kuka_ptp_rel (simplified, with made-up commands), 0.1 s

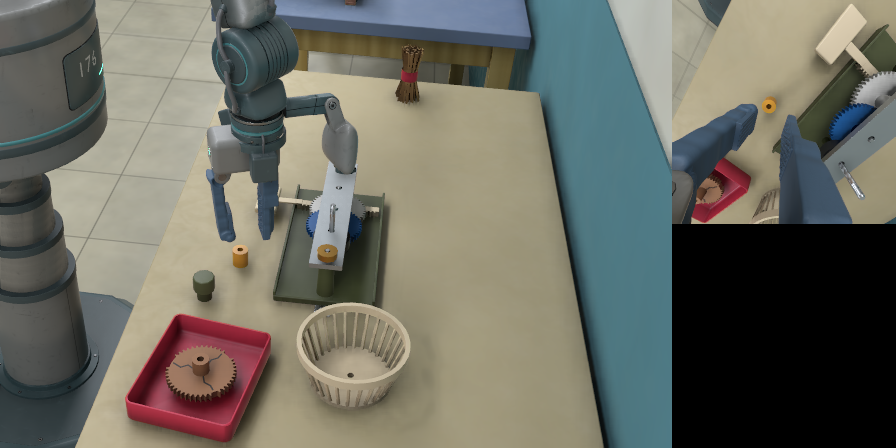R joints 31 53 107 2 19 35, 481 -264 65, 2 0 -100, 92 39 2, 34. Torso joints 256. Camera 656 -1173 771, -7 80 -60, 99 12 5

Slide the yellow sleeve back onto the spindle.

PTP_REL {A1 -0.21, A2 0.73, A3 -0.03, A4 -1.21, A5 -0.46, A6 -0.55}
